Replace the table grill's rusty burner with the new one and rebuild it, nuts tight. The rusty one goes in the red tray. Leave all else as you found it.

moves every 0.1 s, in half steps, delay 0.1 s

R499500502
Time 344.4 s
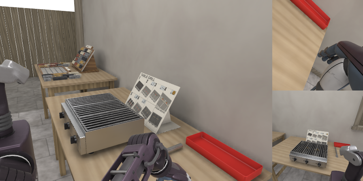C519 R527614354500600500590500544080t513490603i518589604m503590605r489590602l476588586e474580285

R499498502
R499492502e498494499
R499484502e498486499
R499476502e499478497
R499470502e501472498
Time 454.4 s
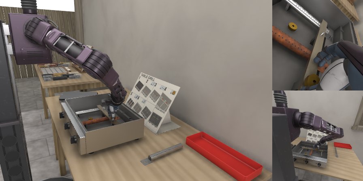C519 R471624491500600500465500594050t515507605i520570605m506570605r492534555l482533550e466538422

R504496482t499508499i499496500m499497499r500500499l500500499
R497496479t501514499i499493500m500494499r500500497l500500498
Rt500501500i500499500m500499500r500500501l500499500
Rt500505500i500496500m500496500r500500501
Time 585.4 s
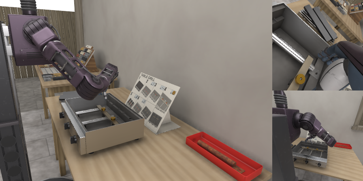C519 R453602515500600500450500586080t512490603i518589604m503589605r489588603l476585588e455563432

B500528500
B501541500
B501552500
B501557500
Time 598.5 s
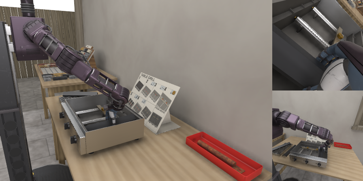C519 R472621466500600498449501586052t513507605i518572605m503572606r490572602l477568592e434539440

hold
hold
R496494502
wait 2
R499498502500502500500
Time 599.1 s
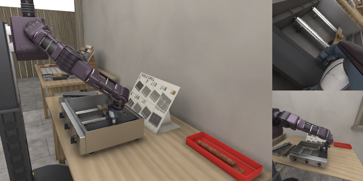C519 R472621467500600498449501586052t513507605i518572605m503572606r490572602l477568592e434538440

hold
hold
R499498502497500505500
R499500502496500510500
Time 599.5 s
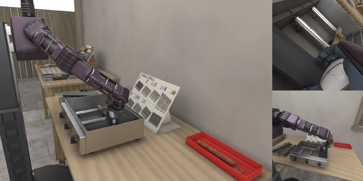C519 R472621466499600498449501586052t513507604i518572605m504572606r490573602l477568592e434538440

R500508504
R498514503498500503500
R496510502
hold
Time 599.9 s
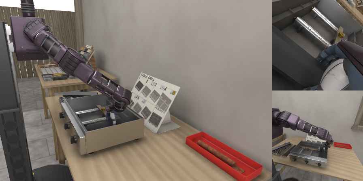C519 R472623467495600497449500586052t513507604i518572605m504572606r490572602l477568592e435541444

hold
R497502501t501513499i499494500m500496499r500498500
Rt501500500i501500500m501500500r500500501
Rt500498500i500502500m500502500r500502500l500502500
Rt500496500i500504500m500504500r500504500
Rt500491500i500509500m500509500r500509499l500510498
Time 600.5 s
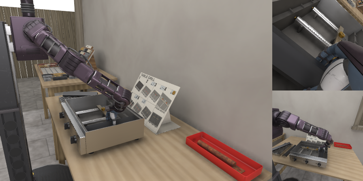C519 R472623467495600496449500586056t513505604i518573605m504573605r490573603l477569592e435542444

Rt500492500i500507500r500507500l500510498
Rt500496500i500504500m500504500
hold
R499474502l500502499
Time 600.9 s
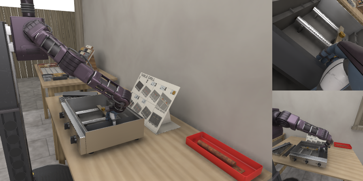C519 R472624466495600496449500586072t512497604i518581605m504582605r490581602l477580590e435542444

R499430502
R492406514
R478410536501504498500
R464436562500506500500
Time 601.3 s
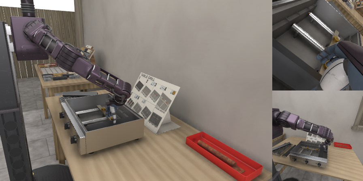C519 R471613467495600496449501586071t512497604i518581605m504581605r490581602l477581589e433534438

R454468586500508500500
R448492599502508501500e498490496
R444500602503510499500e503496502
R444500602503510499500
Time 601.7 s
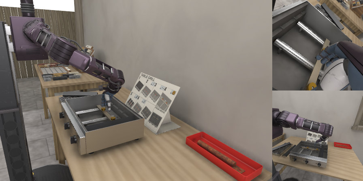C519 R463604483496600496453501588071t512497604i518581605m504581605r490581602l477582589e431528434

R443500604503510499500
R443500604501508498500
R443500604501508498500
R443498604500510500500
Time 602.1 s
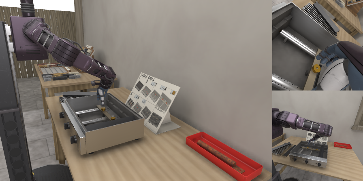C519 R451605503497600497459501591071t512497604i518581605m504581605r490581602l477582589e433530436

R443498604502510501500
R444498602503510499500
R444500602501508498500
R443500604501508498500e526542565
